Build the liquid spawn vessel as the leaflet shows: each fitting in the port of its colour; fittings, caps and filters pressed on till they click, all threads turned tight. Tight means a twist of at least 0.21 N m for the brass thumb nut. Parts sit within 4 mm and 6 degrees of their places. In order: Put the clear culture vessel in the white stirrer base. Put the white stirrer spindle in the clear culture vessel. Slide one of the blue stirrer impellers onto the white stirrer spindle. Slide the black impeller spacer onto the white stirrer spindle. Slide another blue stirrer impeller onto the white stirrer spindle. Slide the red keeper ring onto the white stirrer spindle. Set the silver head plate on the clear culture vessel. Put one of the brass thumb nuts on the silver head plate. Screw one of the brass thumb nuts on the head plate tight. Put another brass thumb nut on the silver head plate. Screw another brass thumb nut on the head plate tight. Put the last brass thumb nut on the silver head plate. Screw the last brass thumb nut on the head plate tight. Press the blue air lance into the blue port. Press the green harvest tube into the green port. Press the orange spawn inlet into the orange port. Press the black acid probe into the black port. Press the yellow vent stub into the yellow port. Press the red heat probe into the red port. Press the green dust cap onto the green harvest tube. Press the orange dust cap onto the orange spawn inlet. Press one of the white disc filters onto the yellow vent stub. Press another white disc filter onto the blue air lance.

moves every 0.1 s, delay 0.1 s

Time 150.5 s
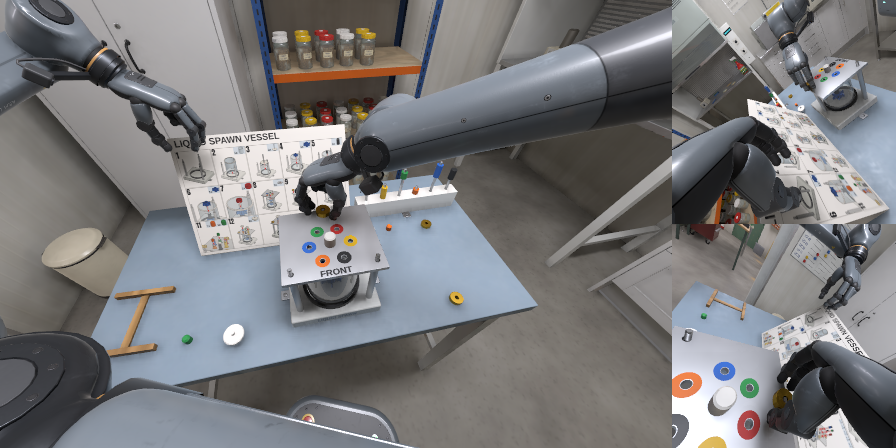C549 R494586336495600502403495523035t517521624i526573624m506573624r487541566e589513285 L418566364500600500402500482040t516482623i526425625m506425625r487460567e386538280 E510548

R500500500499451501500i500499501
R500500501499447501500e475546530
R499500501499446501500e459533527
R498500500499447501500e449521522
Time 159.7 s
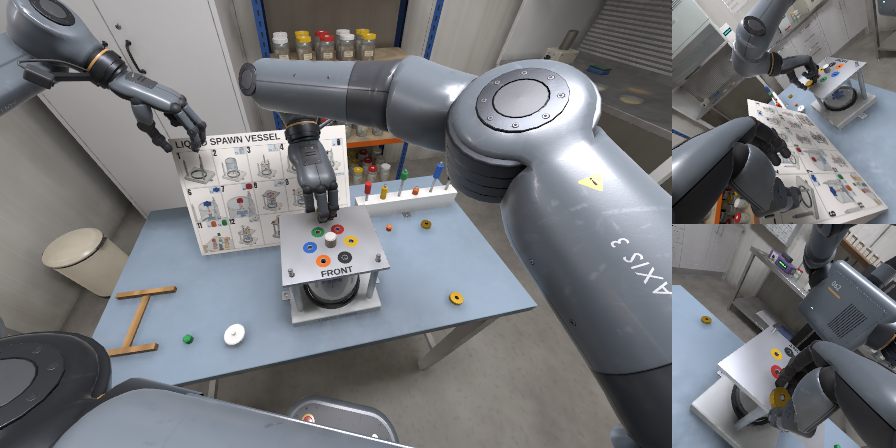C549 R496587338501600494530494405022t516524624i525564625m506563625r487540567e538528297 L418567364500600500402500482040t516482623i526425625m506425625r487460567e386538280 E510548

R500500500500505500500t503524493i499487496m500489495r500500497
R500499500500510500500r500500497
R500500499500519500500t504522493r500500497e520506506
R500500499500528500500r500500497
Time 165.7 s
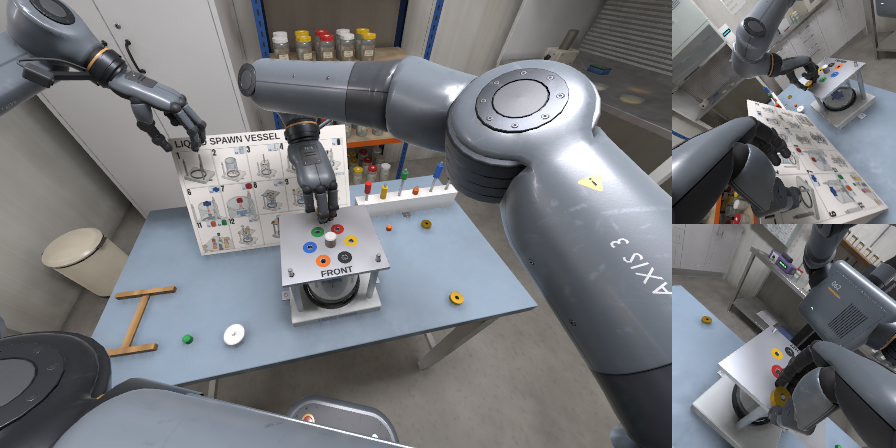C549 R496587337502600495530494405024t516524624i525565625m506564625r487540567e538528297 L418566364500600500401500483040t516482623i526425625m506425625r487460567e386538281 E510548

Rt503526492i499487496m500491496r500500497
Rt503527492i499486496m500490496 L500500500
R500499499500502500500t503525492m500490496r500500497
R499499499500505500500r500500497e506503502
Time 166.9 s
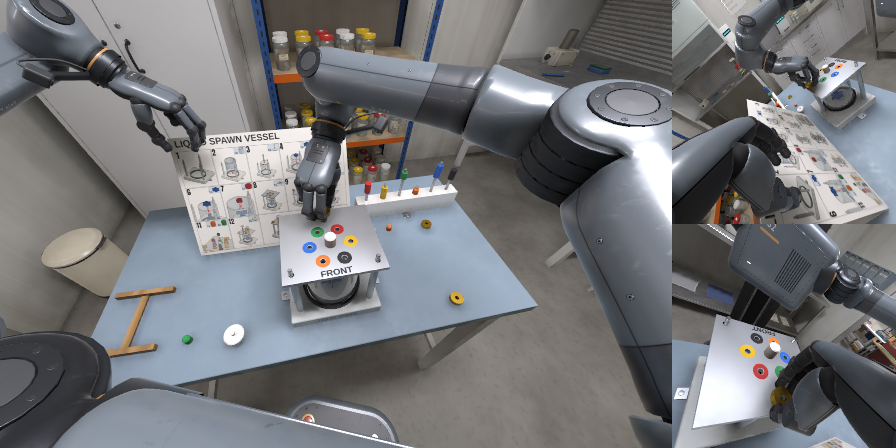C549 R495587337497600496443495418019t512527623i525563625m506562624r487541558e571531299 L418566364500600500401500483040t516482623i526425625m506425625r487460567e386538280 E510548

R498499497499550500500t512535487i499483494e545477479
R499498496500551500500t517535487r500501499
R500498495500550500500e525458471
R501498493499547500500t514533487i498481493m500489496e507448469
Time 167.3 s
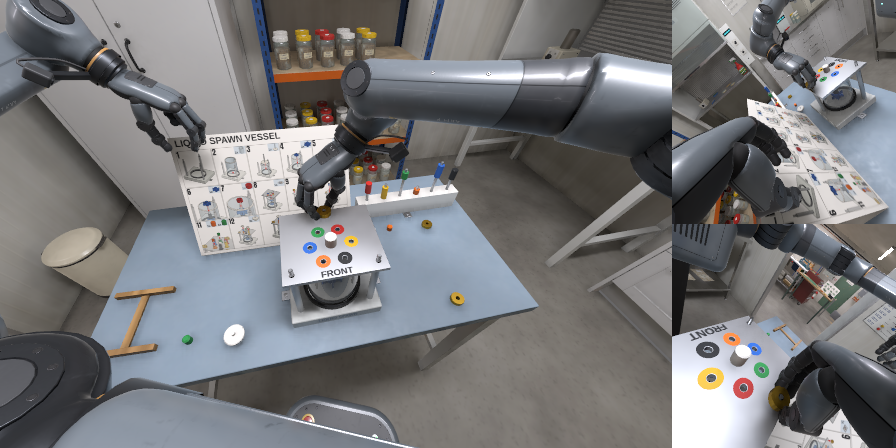C549 R495587337495600500402495479012t507530622i525562625m506557622r487542557e587518288 L418567364500600499401500483040t516482623i526425625m506425625r487460567e386538280 E510548

R499499491499545500500e485438467
R497500490499542499500e458430462
R497500490500540499500
R498499490500541498500
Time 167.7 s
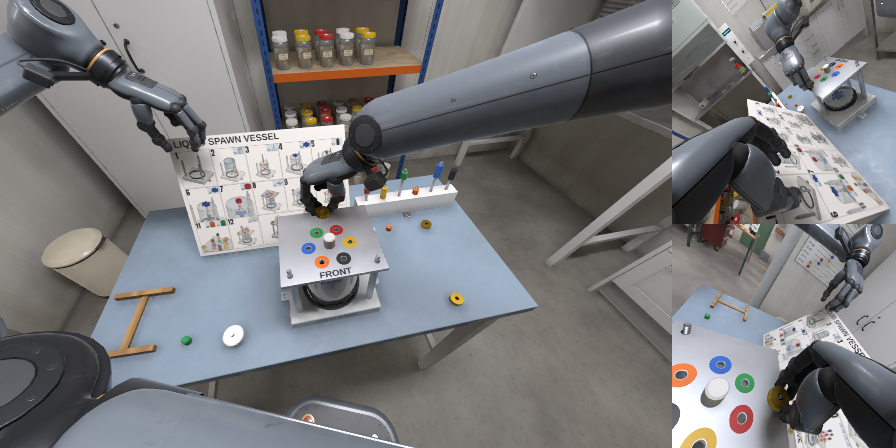C549 R493587337494600502410494543009t503532621i525560625m506557622r486542557e570491273 L418567364500600499401500483040t516482623i526425625m506425625r487460567e385538279 E510548

R499498491500544498500
R499498492501543498500
R498497493502527498500 L497498495
L498498496
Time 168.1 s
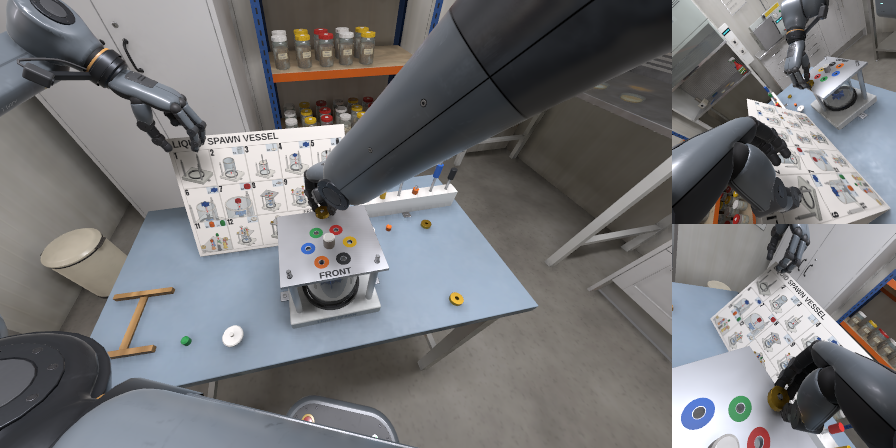C549 R494587337496600504450495587009t503535621i525562625m506558623r486542557e530482252 L418567364500600499401500483040t516482623i526425625m506425625r487460567e386538280 E510548

hold
R496498494500500499500
L499499497
L498499497
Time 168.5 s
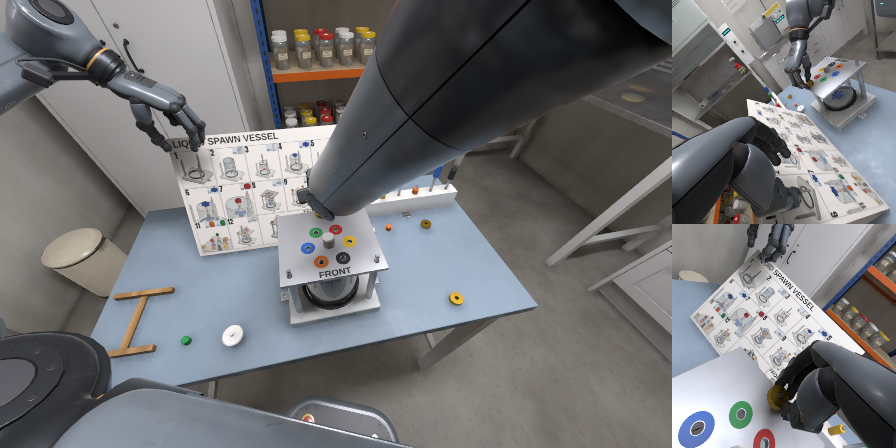C549 R494587337496600505454494589008t504535621i525563625m506558623r486542557e528482251 L418567364500600499401500483040t516482623i526425625m506425625r487460567e385538280 E510548

R495496494t511520493i499485495m500492496
R495489494t503506499i500496499m500497499
R495483494500498499500t500499500i500501500m500501500
R495484495t500498500
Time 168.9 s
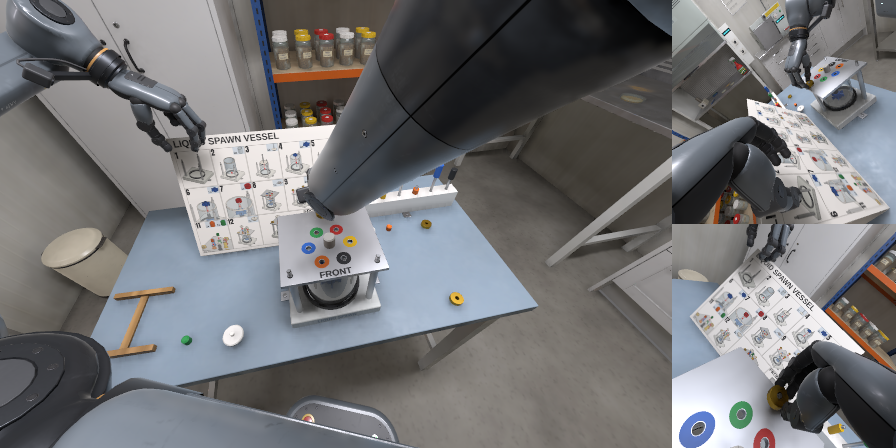C549 R494586336497600504454495589011t503535621i525564626m506560624r486542557e530481249 L418567364500600499401500483040t516482623i526425625m506425625r487460567e385538279 E510548

R498492496501498499500t500497500i500502500m500501499
Rt505492501i501506499m500507500r500499504
R501501502500499500500t508488502i501509499m500512501r500499505 L502501502
R502501502500499500500t509490502r500499505 L502501502
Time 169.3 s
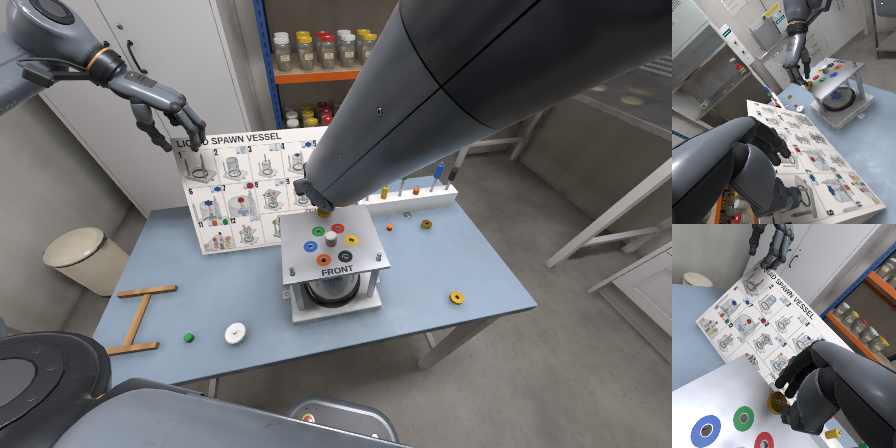C549 R494583336497600505452494588018t507530621i525567625m506564623r487541559e532480250 L418566364500600500401500483040t516482623i526425625m506425625r487460567e386538281 E510548

R501500500500498500500t507494502i500504500m500506501r500499506
R500502499500496500500t505497501r500499505
R500505499500493500500
R500506500500490500500
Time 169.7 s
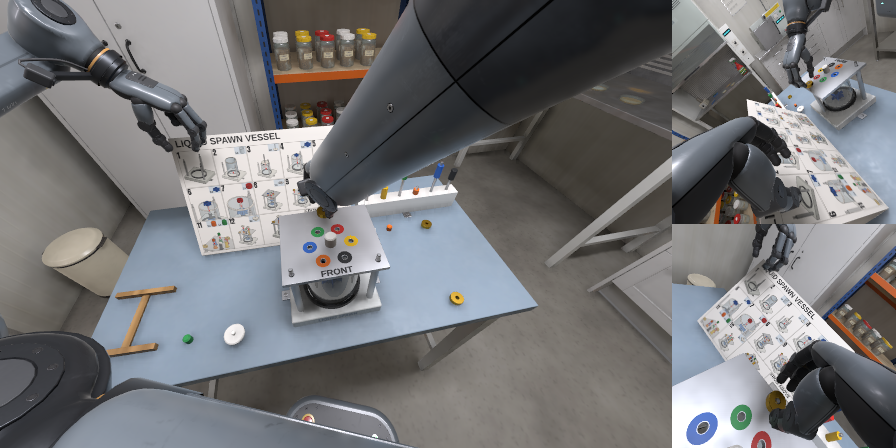C549 R494583337497600505448494585034t516522623i526573625m506572624r487540566e535480253 L418566364500600500401500483040t516482623i526425625m506425625r487460567e386538281 E510548

R500506500500487500500i500499500r500500501 L499500500
R500506500500486500500
R500506499499485500500
R499504498499480501500
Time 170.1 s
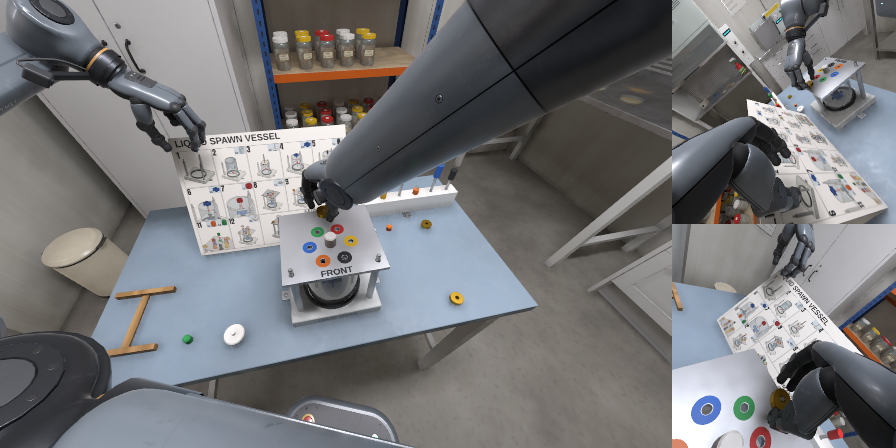C549 R494587336496600504430495571034t516521623i526572625m506572625r487540567e549482262 L418566364500600500401500483040t516482623i526425625m506425625r487460567e386538280 E510548

R499502498499475501500e584532542
R500501500500473501500
R503500502500471501500e578568540
R503500502500468501500
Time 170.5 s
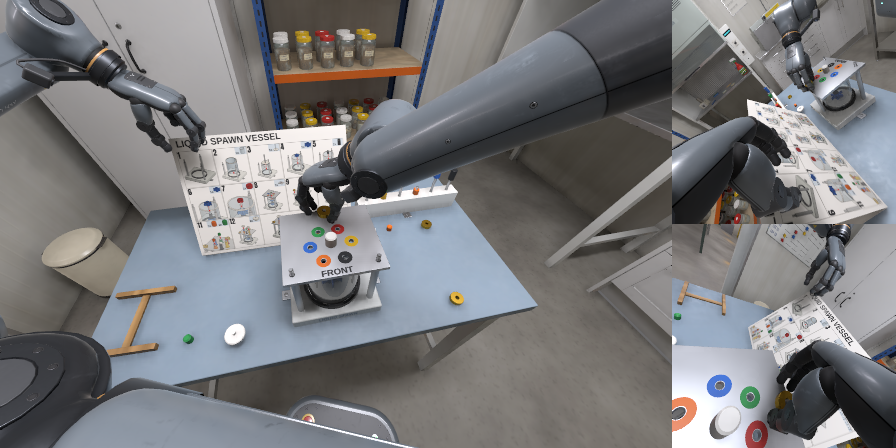C549 R493587336496600502408495538034t517521623i526572625m506572625r487540567e582502280 L418566364500600500401500483040t516482623i526425625m506425625r487460567e385538280 E510548

R501499501500466501500
R500499500499462501500e510554525
R499500499499456501500
R499500499499451501500e475540527
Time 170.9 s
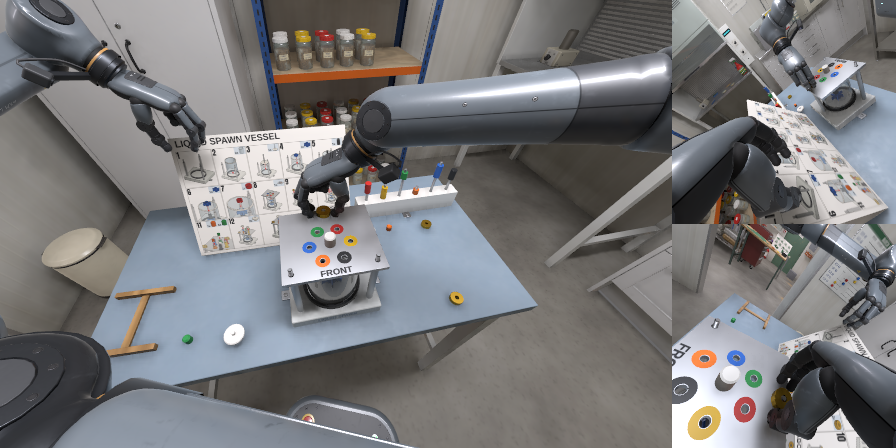C549 R495587337495600500401495491034t517521623i526572625m506572625r487540567e589527291 L418566364500600500401500483040t516482623i526425625m506425625r487460567e386538280 E510548

R499500499499450501500
R498500499499450501500e453521522
R498500499499450500500
R498500500499450500500e442509512
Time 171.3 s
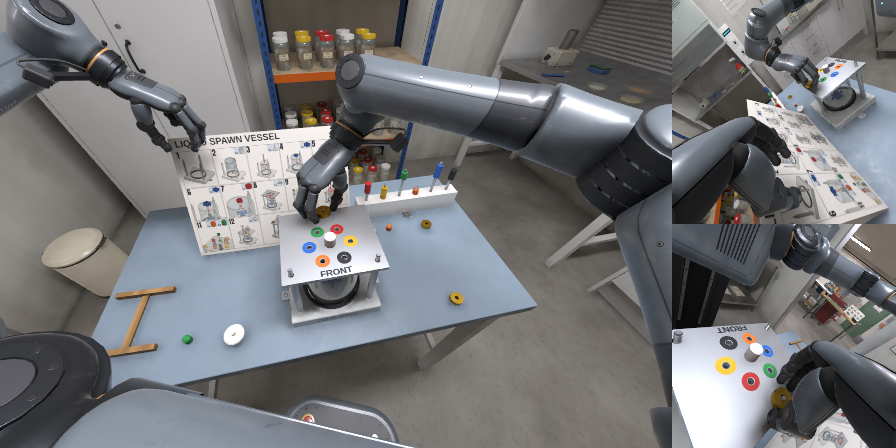C549 R496587337496600496441495419034t517521623i526572625m506572625r487540567e571537300 L418567364500600500401500483040t516482623i526425625m506425625r487460567e386538280 E510548

R498500500500451500500e443501506
R498500499500463500500
R498499499500483499500
hold
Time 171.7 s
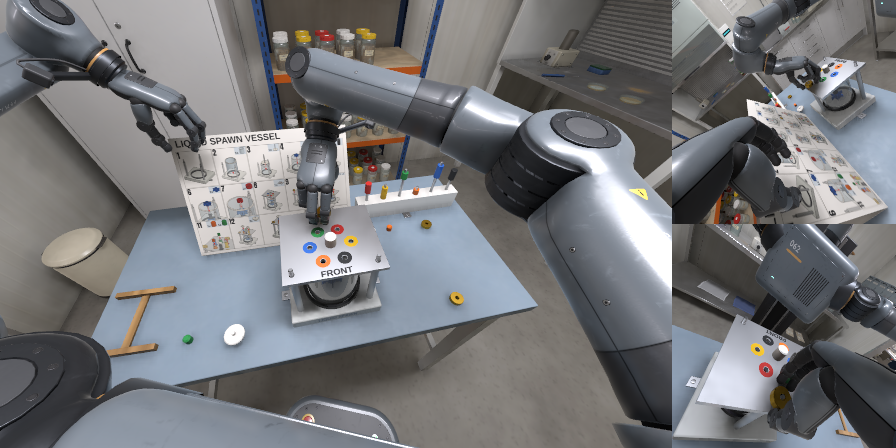C549 R496587337499600494488494401034t517521623i526572625m506572625r487540567e555538302 L418567364500600500401500483040t516482623i526425625m506425625r487460567e386538280 E510548

hold
hold
L500500500
Rt500503500i500497500m500497500
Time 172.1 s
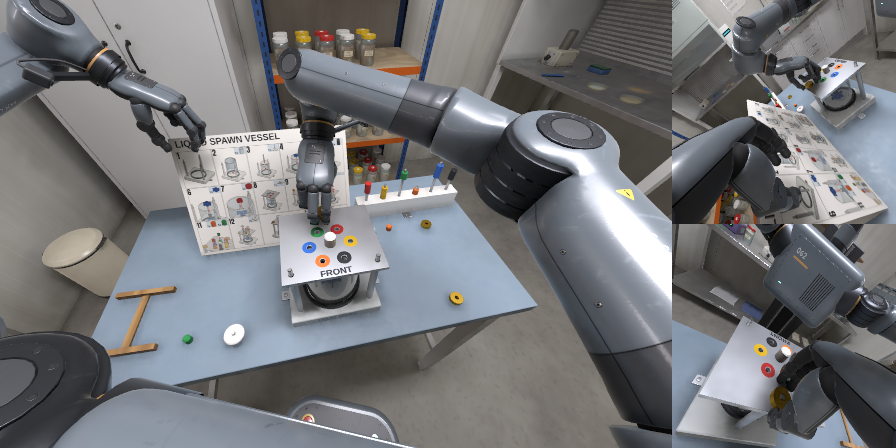C549 R495587337499600494488494401034t517521623i526572625m506572625r487540567e554538302 L418567364500600500401500483040t516482623i526425625m506425625r487460567e386538280 E510548

Rt500504500i500495500m500495500
R501500500t500504500i500495500m500495500
Rt500499500i500495500m500495500
R501500500i500495500m500495500
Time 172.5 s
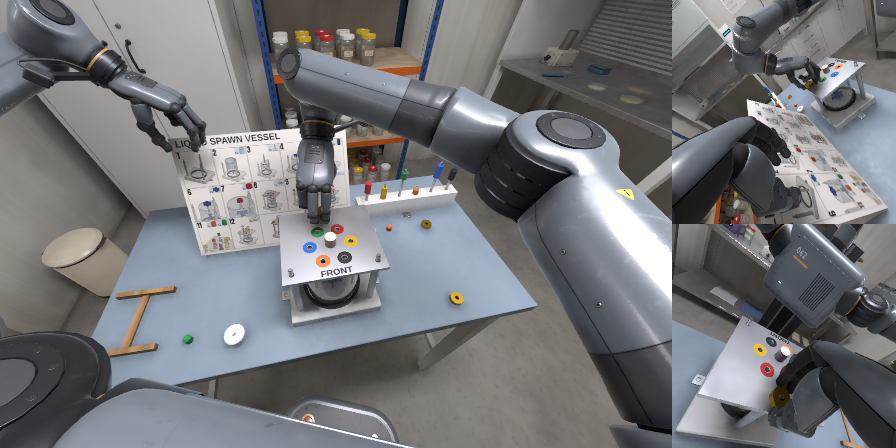C549 R495587337499600495488494401026t516524623i525567625m506567625r487540567e554538302 L418567364500600500401500483040t516482623i526425625m506425625r487460567e386538280 E510548

Ri499495500m500495500
Ri500500499m500495500
Rt501509498i500495498m500497498r500500499
Rt502523494i499488496m500491495r500500497
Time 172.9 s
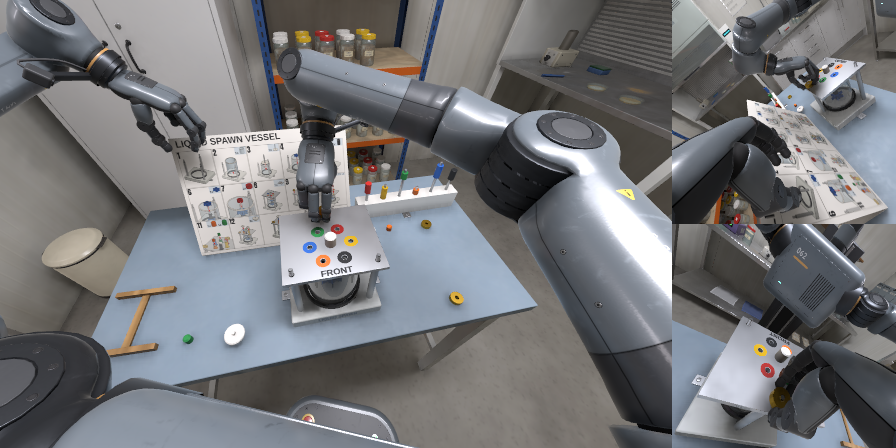C549 R496587337499600495488494401022t517524623i525564624m506562624r487540566e554538302 L418567364500600500401500483040t516482623i526425625m506425625r487460567e386538281 E510548

R501500501500501500500t504535487i498482494m500485492
R500499500500502500500t503527491i499485495m500487494r500500497
R500499499500505500500t503524492r500500497
R500499499500510500500r500500497
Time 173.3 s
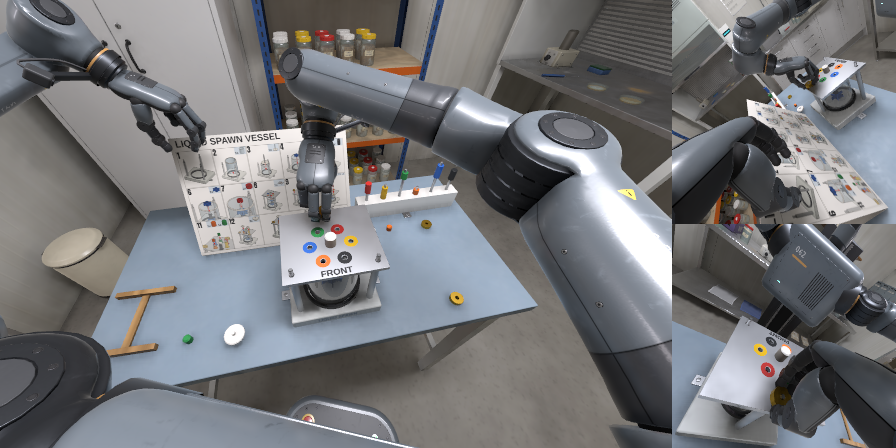C549 R496587337499600495482495402020t516526623i525563624m506562624r487540562e555538302 L418567364500600500401500483040t516482623i526425625m506425625r487460567e386538280 E510548

R500499499500520500500t504526491r500500497e521496499
R500499499500526500500i499485495r500500497
R500499499499523500500t504527490
R500499499499516500500t504528490i499484494m500487494r500501498
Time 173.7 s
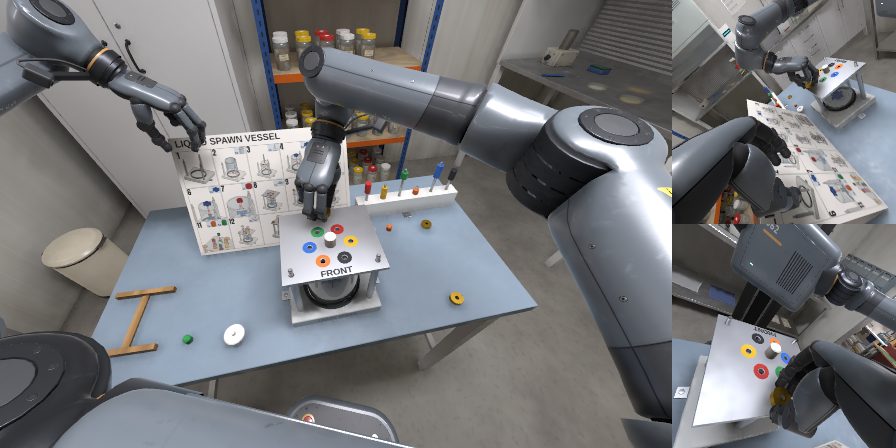C549 R495587337498600495454494411020t516526623i525563624m506562624r487540559e565537301 L418566364500600500401500483040t516482623i526425625m506425625r487460567e386538280 E510548

R500499499500508500500t505532488i499482494m500485493
Rt506533487i498481493r500501499
Rt506534486m500484492r500501499
R500499499t506535486r500501499
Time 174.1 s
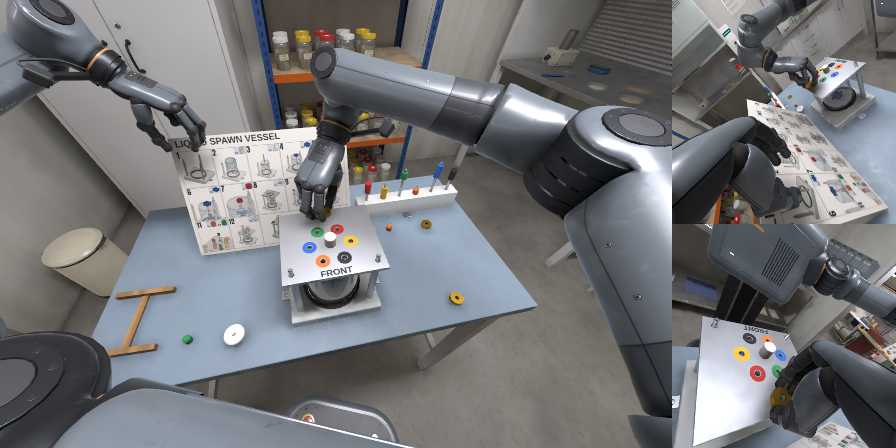C549 R495587337497600495448494415019t515526623i525563624m506562624r487542557e568537301 L418567364500600500401500483040t516482623i526425625m506425625r487460567e386538280 E510548

R500499499500502501500r500501499e503497499
R500499499500513500500e514494496
R500499499500520500500
R500499499500514500500
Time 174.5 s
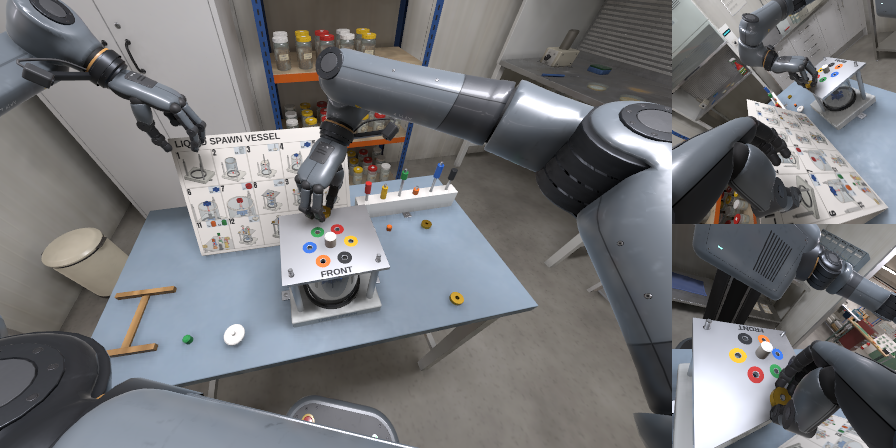C549 R495587337496600496434494425019t515526623i525563624m506561624r486543557e573535300 L418566364500600500401500483040t516482623i526425625m506425625r487460567e386538280 E510548

hold
hold
hold
hold
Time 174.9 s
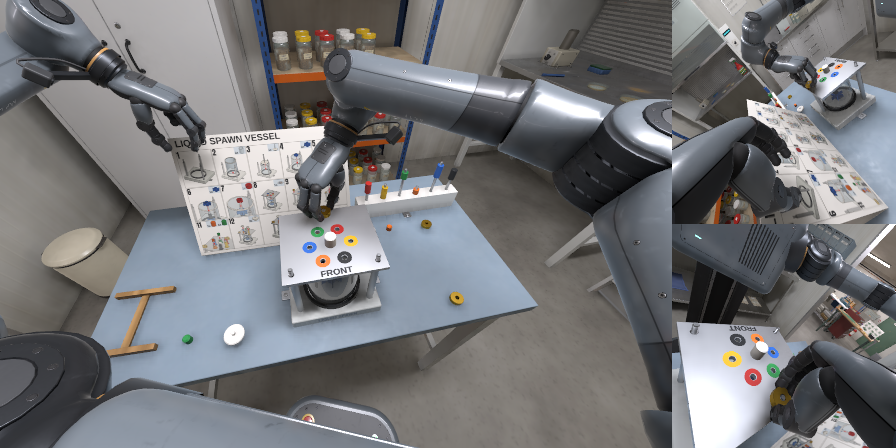C549 R495587337496600496431494427019t515526623i525563624m506561624r486543557e574535299 L418566364500600500401500483040t516482623i526425625m506425625r487460567e386538280 E510548

R500499499500507501500
R500499499500513500500
R500499499500509500500e509494496
Rt508535486m500485493
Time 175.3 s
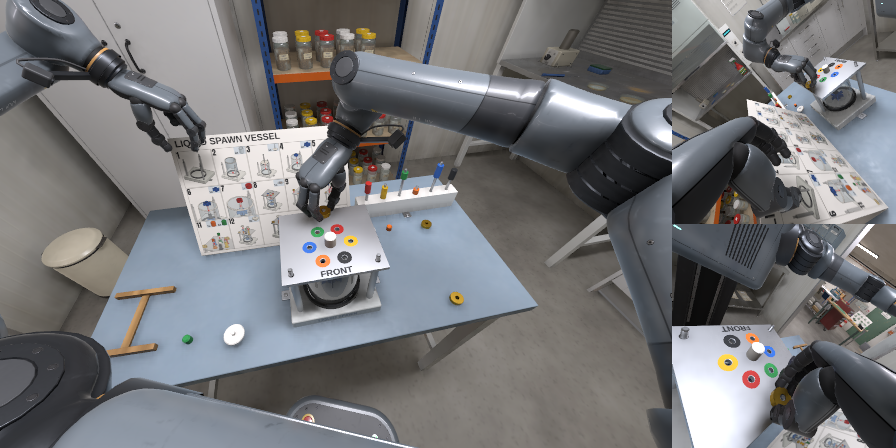C549 R495587337496600496423494436019t515526623i525563624m506562624r486543557e577534298 L418567364500600500401500483040t516482623i526425625m506425625r487460567e386538280 E510548

hold
hold
R501499499500507500500
R500499499500513500500
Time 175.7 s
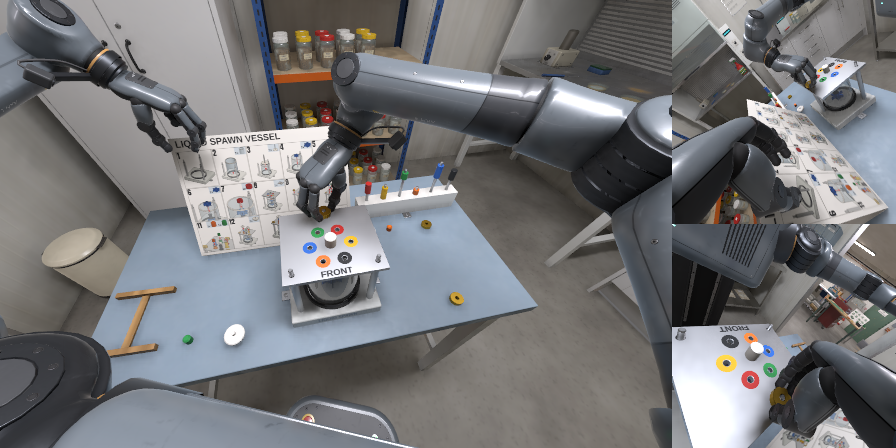C549 R495587337496600497421494439019t517526623i525563624m506561624r486543557e579533297 L418567364500600500401500483040t516482623i526425625m506425625r487460567e386538280 E510548

R501499499500510500500
hold
hold
R500499498500511500500
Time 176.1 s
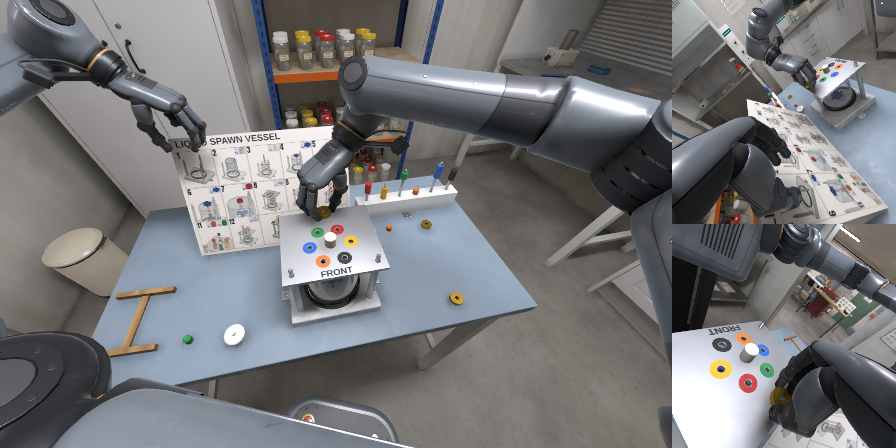C549 R495587337495600497416494447019t517526623i525563625m506561624r486543557e581532297 L418567364500600500401500483040t516482623i526425625m506425625r487460567e386538280 E510548

R500499498500521500500i498480492e517487489
R500499498500516500500
hold
hold
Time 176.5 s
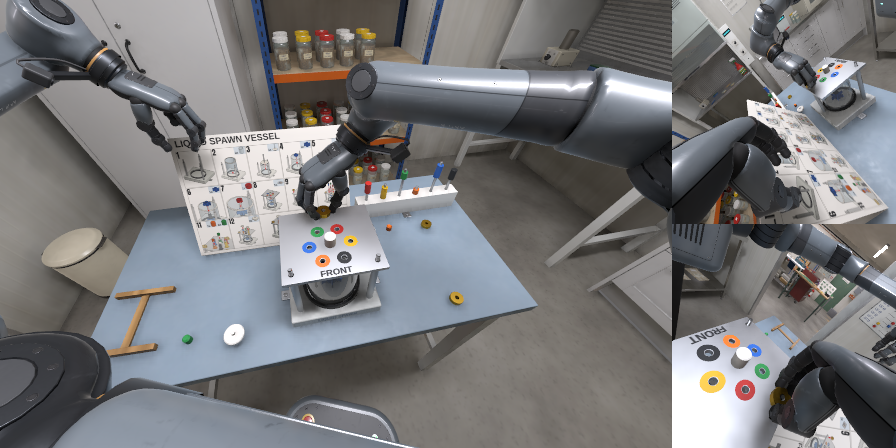C549 R495587337495600498407495465019t517526623i525563624m506561624r486543557e585528294 L418566364500600500401500483040t516482623i526425625m506425625r487460567e386538280 E510548

hold
R501499498500507501500
R501499498500513500500
R501499498500509500500
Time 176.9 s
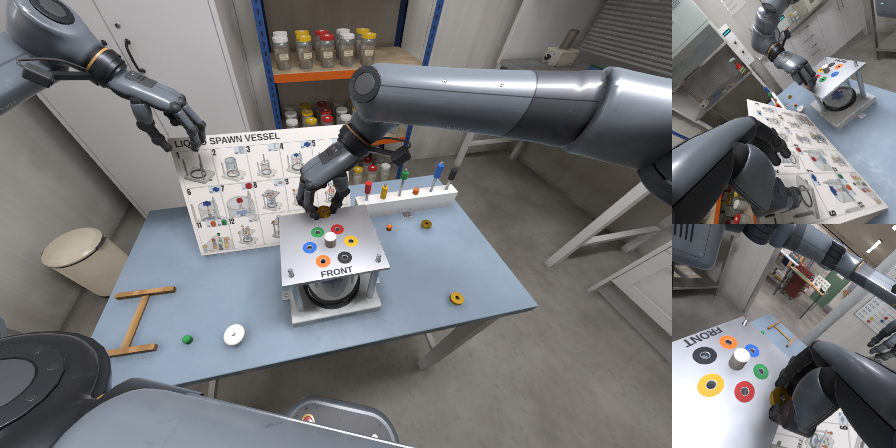C549 R495587337494600499404494474019t517526623i525563624m506561624r486543557e587527292 L418567364500600500401500483040t516482623i526425625m506425625r487460567e386538280 E510548

hold
hold
R501499498500507500500
R501499498500513500500e505486492
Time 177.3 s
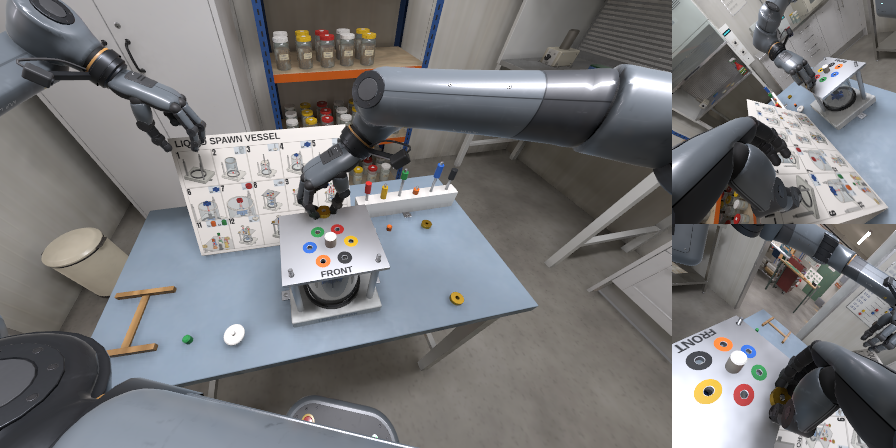C549 R495587337494600499402494481019t517526623i525563624m506561624r486543557e589526291 L418567364500600500401500483040t516482623i526425625m506425625r487460567e386538280 E510548

R501499498500509500500
hold
hold
R501499498500507500500
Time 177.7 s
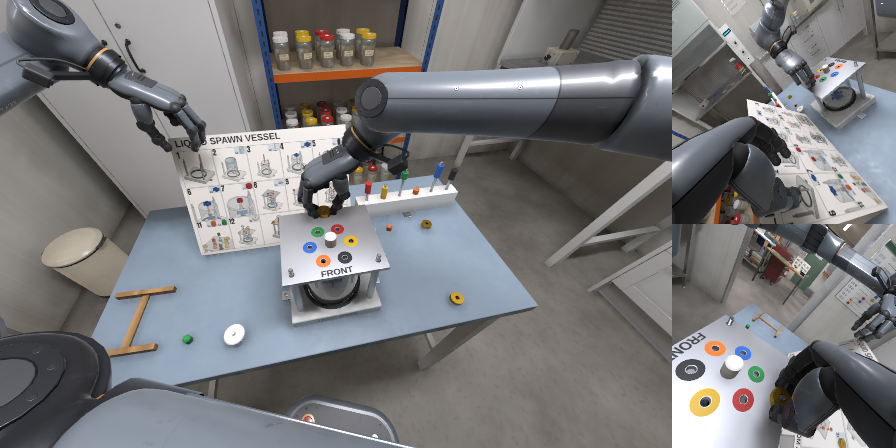C549 R495587337494600499401494489019t517526623i525563624m506561624r486543557e589523289 L418567364500600500401500483040t516482623i526425625m506425625r487460567e386538280 E510548

R501499498500513500500
R501499498500509500500
hold
R501499498
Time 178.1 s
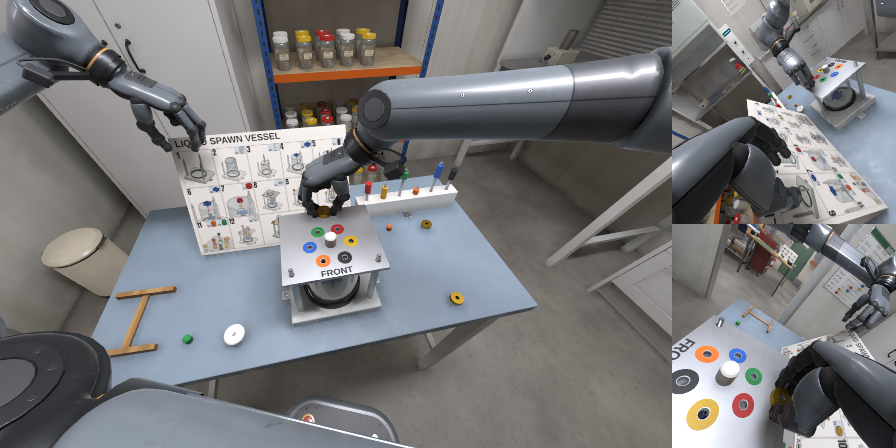C549 R495587337494600500400494501019t517526623i525563624m506561624r486543557e590520288 L418567364500600500401500483040t516482623i526425625m506425625r487460567e386538280 E510548

hold
R501499498500501499500
R501499498500507499500
R501499498500512500500
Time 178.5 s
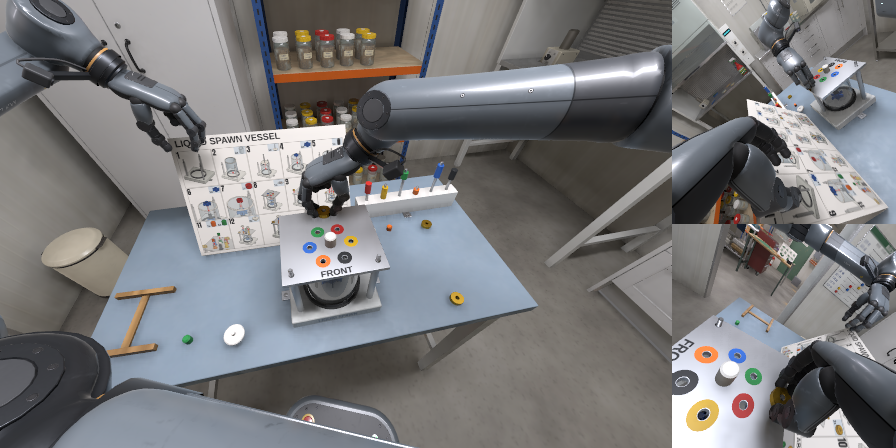C549 R495587337494600500400494508019t517526623i525563624m506561624r486543557e590518287 L418567364500600500401500483040t516482623i526425625m506425625r487460567e386538280 E510548

R501499497500509500500
hold
hold
hold
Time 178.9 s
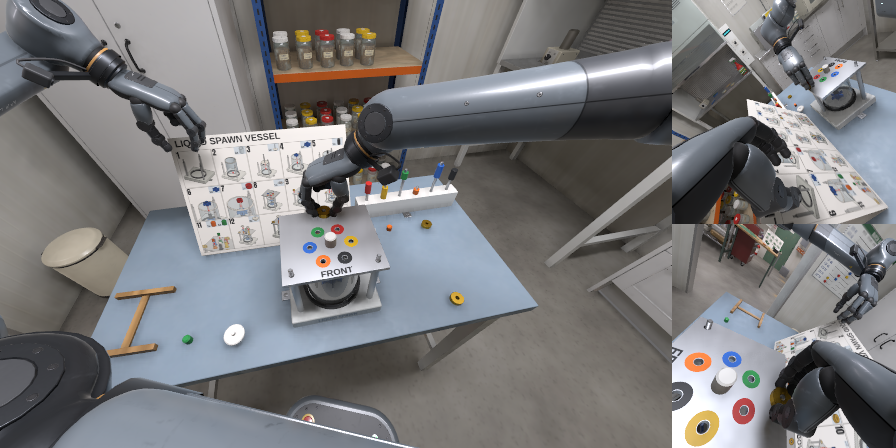C549 R495587337494600500401494513019t516527623i525563624m506562624r486543557e590515285 L418567364500600500401500483040t516482623i526425625m506425625r487460567e386538280 E510548

R501498497500507500500
R501498497500512500500e493478490
R501498497500509500500
hold
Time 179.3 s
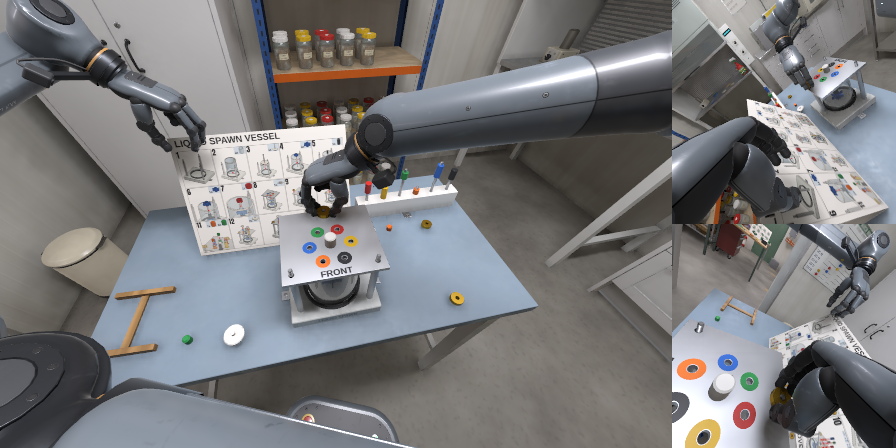C549 R495587337494600501403494524019t516527623i525563624m506562624r486543557e589510283 L418567364500600500401500483040t516482623i526425625m506425625r487460567e386538280 E510548

hold
hold
R500499497500507499500t506534485m500486493
R500499497500513499500
